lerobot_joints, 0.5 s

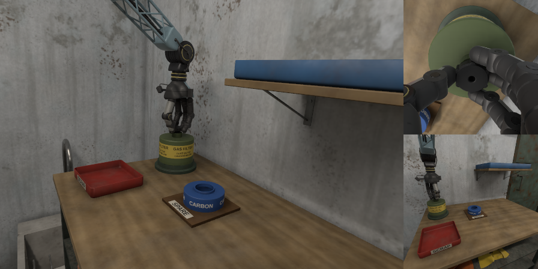R joints -19 55 -9 69 8 57 -11, 878 203 167, 0 0 -100, 94 34 0, 38, tips 0 -30 175, 30 7 177, 0 31 178, -30 8 177. Torso joints 591. Camera 359 -614 379, 60 76 -24, 79 -61 6
{"j1.pos": -18.7, "j2.pos": 55.2, "j3.pos": -8.6, "j4.pos": 68.6, "j5.pos": 8.2, "j6.pos": 56.6, "j7.pos": -10.7, "grip.pos": 25, "thumb_x.pos": 0.0, "thumb_y.pos": -29.6, "thumb_z.pos": 175.1, "index_x.pos": 30.3, "index_y.pos": 6.8, "index_z.pos": 176.9, "middle_x.pos": 0.0, "middle_y.pos": 31.2, "middle_z.pos": 178.2, "ring_x.pos": -30.3, "ring_y.pos": 7.6, "ring_z.pos": 176.9, "t1.pos": 591.4}

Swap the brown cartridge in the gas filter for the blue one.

{"j1.pos": -11.8, "j2.pos": 55.0, "j3.pos": 3.6, "j4.pos": 68.4, "j5.pos": -3.5, "j6.pos": 56.9, "j7.pos": -59.2, "grip.pos": 15, "thumb_x.pos": 0.0, "thumb_y.pos": -3.6, "thumb_z.pos": 165.2, "index_x.pos": 30.3, "index_y.pos": -5.2, "index_z.pos": 171.1, "middle_x.pos": 0.0, "middle_y.pos": 11.1, "middle_z.pos": 172.3, "ring_x.pos": -30.3, "ring_y.pos": -5.2, "ring_z.pos": 171.7, "t1.pos": 591.2}
